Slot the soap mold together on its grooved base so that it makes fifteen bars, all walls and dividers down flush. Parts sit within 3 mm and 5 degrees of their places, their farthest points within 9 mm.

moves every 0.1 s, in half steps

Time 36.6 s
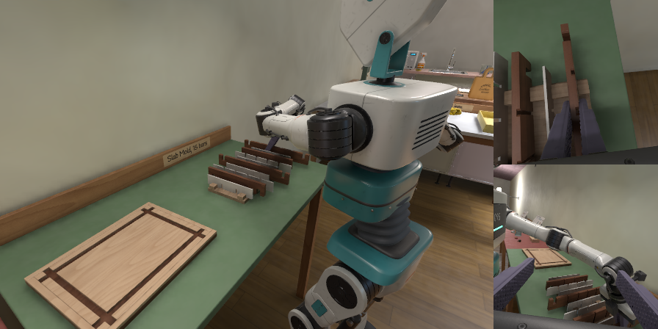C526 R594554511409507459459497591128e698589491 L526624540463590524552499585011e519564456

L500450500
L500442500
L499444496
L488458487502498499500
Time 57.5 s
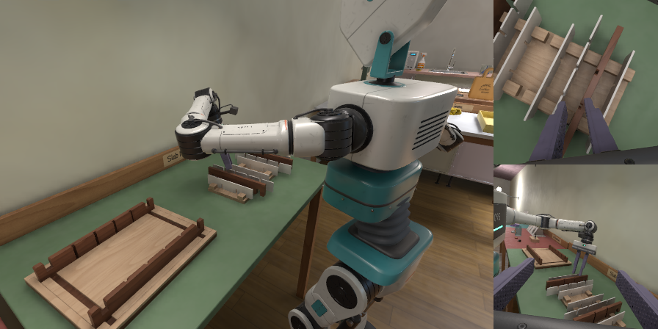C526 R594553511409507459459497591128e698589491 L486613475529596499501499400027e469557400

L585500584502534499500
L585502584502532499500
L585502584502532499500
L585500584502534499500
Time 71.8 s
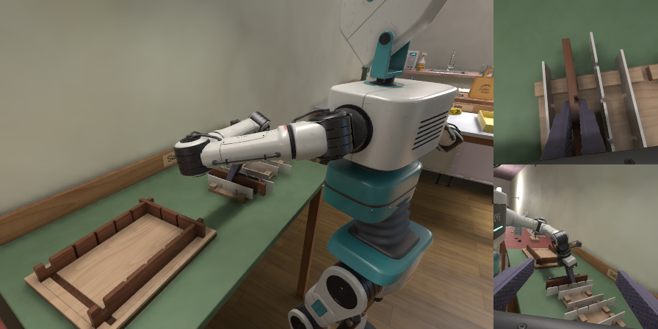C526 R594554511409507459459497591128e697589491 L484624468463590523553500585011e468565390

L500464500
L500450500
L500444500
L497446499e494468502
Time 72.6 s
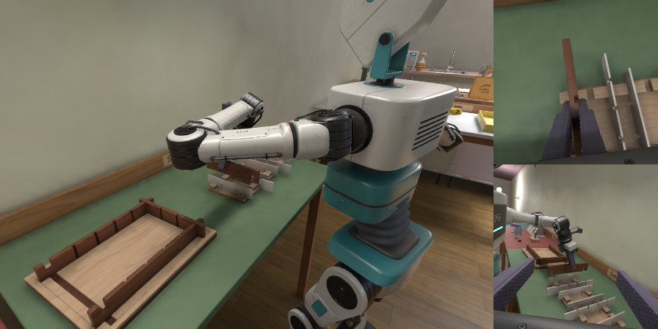C526 R594554511409507459459497591128e697589491 L475609462463590523553500585011e467557382

L412500430
L405500424500498500500
L405500419
L409500418
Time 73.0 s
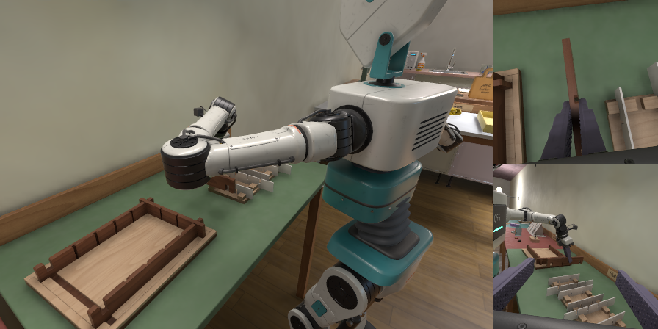C526 R594554511409507459459497591128e697589491 L455609445464590523552500585011e471554358

L413500416
L416500413
L419498410500498500500
L422498408
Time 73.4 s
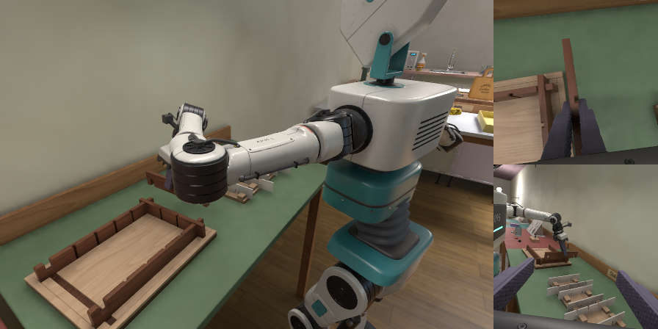C526 R594553511409507459459497591128e697589491 L436609426464590522552499586011e481549340

L428500406
L433500402
L438500398499498503500
L441500395e537490464
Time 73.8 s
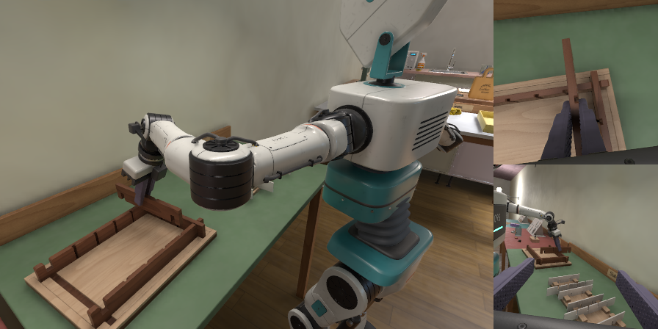C526 R594553511409507459459497591128e697589491 L422609404463590522551500586011e490544329

L446500392e538496465
L450498391
L453500387
L457500386500498500500
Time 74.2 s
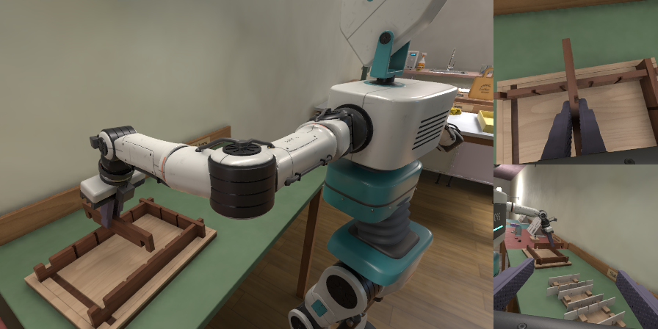C526 R594554511409507459459497591128e697589491 L411609379463590522551500586011e497543323

L458498385
L460498385e513504490
L467500395e507508495
L473502412e501512497
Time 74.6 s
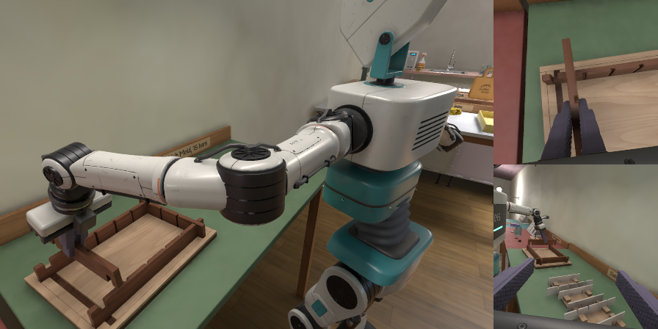C526 R594554511409507459459497591128e697589491 L403609355463590522550499587011e500543321

L483506442e498506501
L490512470
L497514486
L499508496
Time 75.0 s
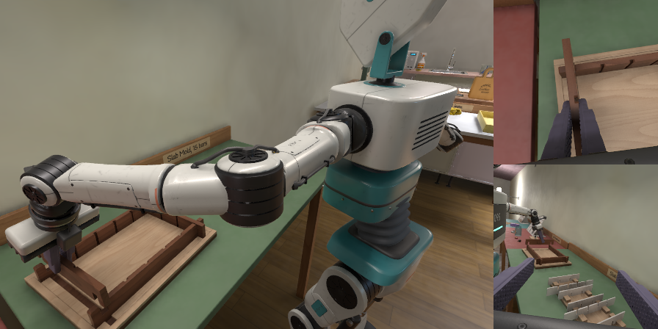C526 R594553511409507459459497591128e697589491 L401611349463590522550500586011e500544321

hold
hold
L501500502
hold
hold
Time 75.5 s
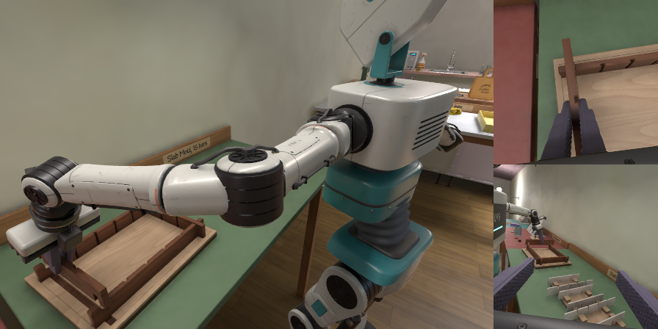C526 R594554511409507459459497591128e697589491 L401612349463590522550500587011e500544321

hold
L500502500
L502506499
L502510499
L502510499
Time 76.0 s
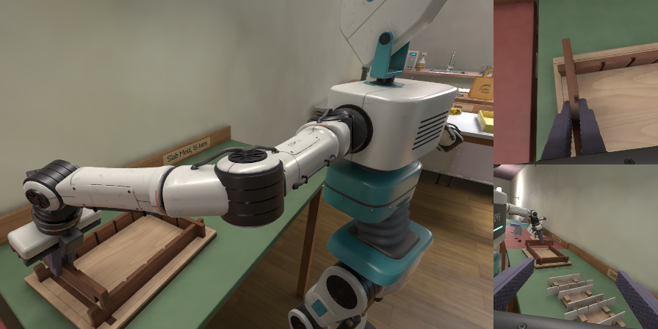C526 R594554511409507459459497591128e697589491 L401614349463590522550500587011e500544321

L500510500
L500512500
L500514500
L500514500
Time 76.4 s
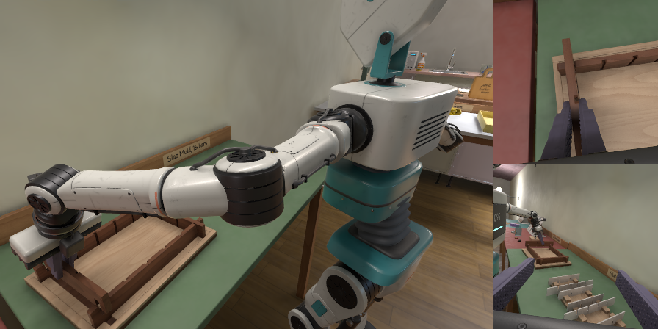C526 R594554511409507459459497591128e697589491 L401615349463590522550500586011e499544321

L500516500
L502516499
L502516499
L502516499
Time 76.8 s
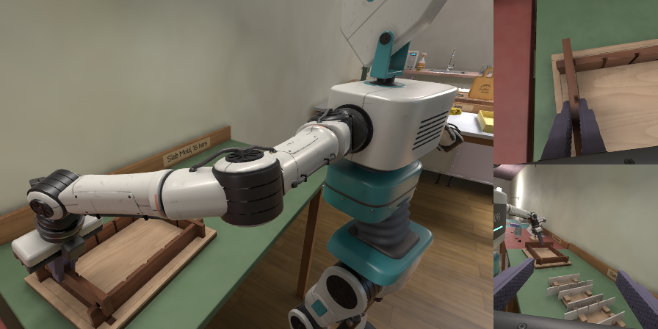C526 R594554511409507459459497591128e697589491 L401618349463590521550500587011e499544321

L500518500
L502516499
L503516501
L501516502
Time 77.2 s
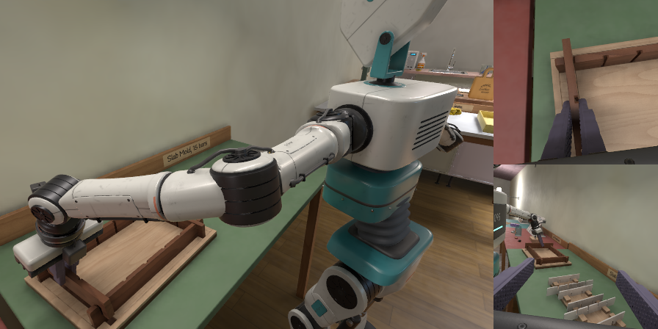C526 R594554511409507459459497591128e697589491 L401620349463590522550500587011e499545322

L500518500
L502522499
L500500500
hold
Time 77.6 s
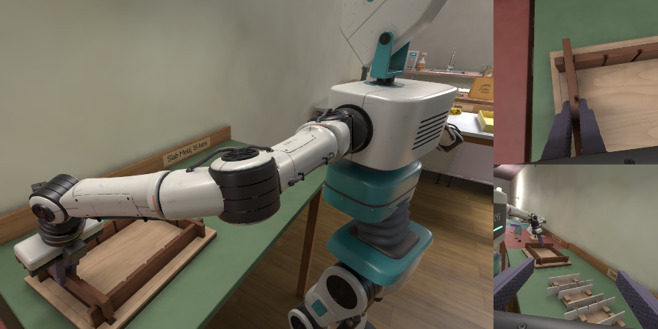C526 R594554511409507459459497591128e697589491 L401620349464591521550500587011e498545322

hold
hold
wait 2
L502502499
L502506499
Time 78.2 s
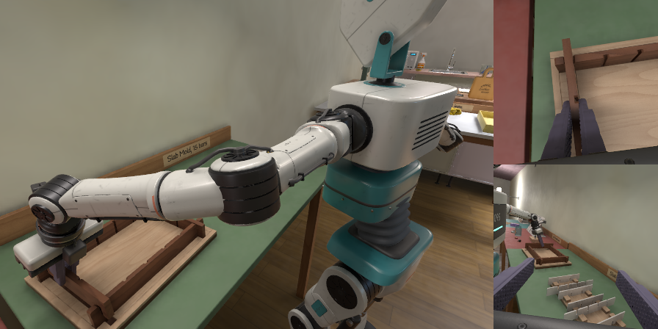C526 R594553511409507459459497591128e697589491 L401620349463591521550500587011e498545322

L504510500
L504516500
L504520500
L504524500
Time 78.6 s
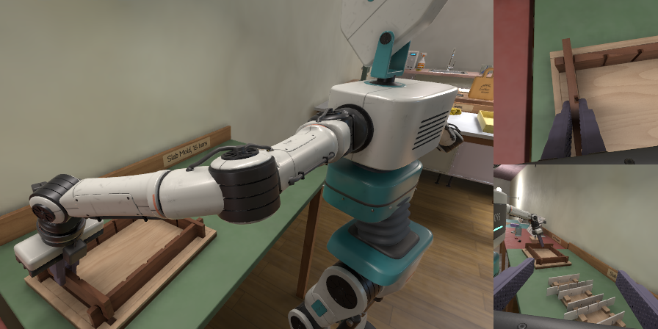C526 R594554511409507459459497591128e697589491 L401620349463591521550500587011e498544322

L497502499500500500500
hold
hold
hold
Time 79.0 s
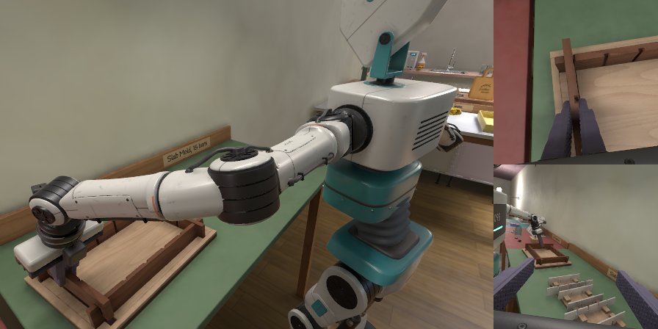C526 R594554511409507459459497591128e697589491 L401621349463591521550500587011e498545322

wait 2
L500498500
L502500499
L503504501500500500500
L503508501
L504510500
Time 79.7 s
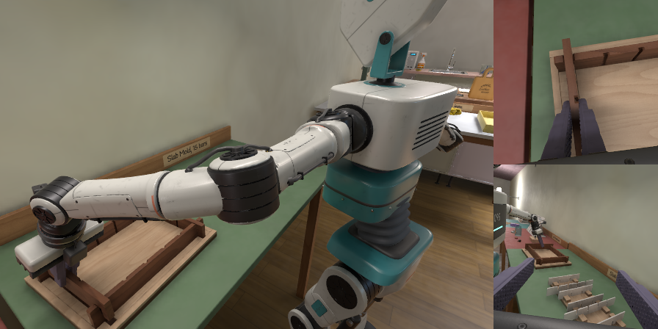C526 R594553511409507459459497591128e697589491 L401621349463591521550501587011e498544322

L503510501
L503512501
L502512499
hold
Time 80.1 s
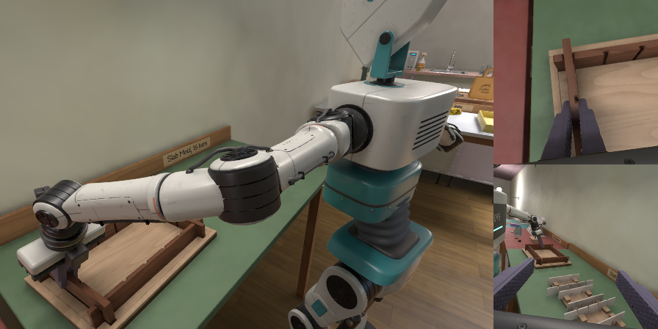C526 R594554511409507459459497591128e697589491 L401623349463590521550501587011e498544322

L501508497
L501508497
L501508497
L502510499
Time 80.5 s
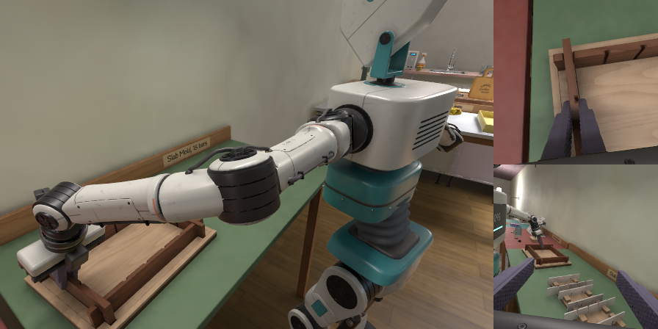C526 R594554511409507459459497591128e697589491 L401623349463590521550500587011e498545322

L502514499
L502514499
L502512499
hold
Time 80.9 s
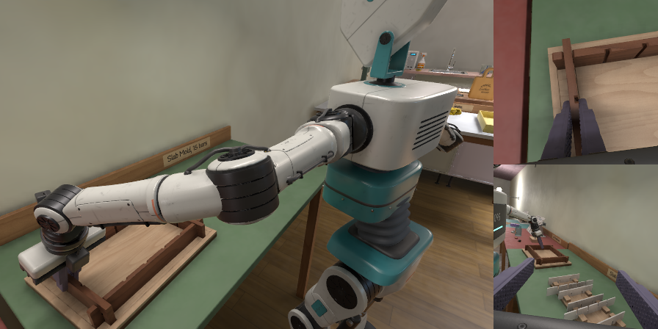C526 R594554511409507459459497591128e697589491 L401625349463591521550500587011e497545323

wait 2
L502508499
L500512500
L500516500
L500518500
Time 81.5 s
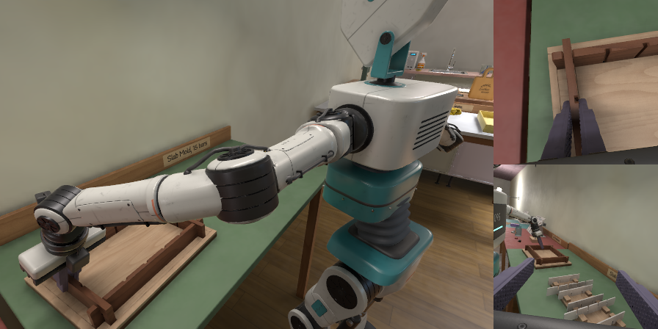C526 R594554511409507459459497591128e697589491 L401625349463591521550500587011e497545323

L500520500
L500518500
L502512499499500498500
L502508499
